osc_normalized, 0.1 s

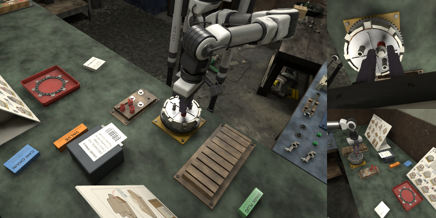R 725 81 117, 0 0 -100, 97 -25 0, 21. Base. Camera 1192 152 610, -64 -20 -74, -36 93 7

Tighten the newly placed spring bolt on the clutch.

[0.000, 0.000, 0.000, -0.003, 0.005, 0.083, 1.00, 0.000, 0.000, 0.000]
